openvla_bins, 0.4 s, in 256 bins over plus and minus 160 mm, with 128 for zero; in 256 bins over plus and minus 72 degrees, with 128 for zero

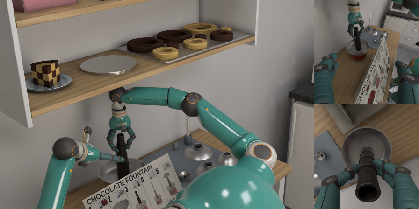R -147 176 1831, 3 92 40, -95 15 -28, 30, tips 0 -24 145, 12 23 146, -12 24 147. L -190 175 1497, 32 19 93, 93 11 -35, 126, tips 0 75 145, 12 -74 147, -12 -74 147. Base. Camera 2002, -4 -92 -40

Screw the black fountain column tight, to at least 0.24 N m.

123 113 151 131 117 128 103 128 117 128 128 140 128 128 138 128 128 128 128 128 128 128 255 128 128 128 128 128 128 128 128 128 128 128 128
